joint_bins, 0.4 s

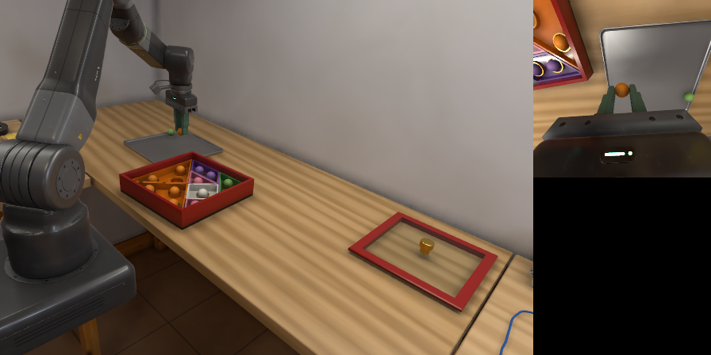R joints -37 48 68 0 62 37, 576 302 104, 2 2 -100, 0 100 2, 26. Torso joints 485. Base. Camera -121 -704 538, 67 59 -44, 69 -72 9

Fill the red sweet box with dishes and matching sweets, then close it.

140 92 196 128 98 116 55 128 128 128 128
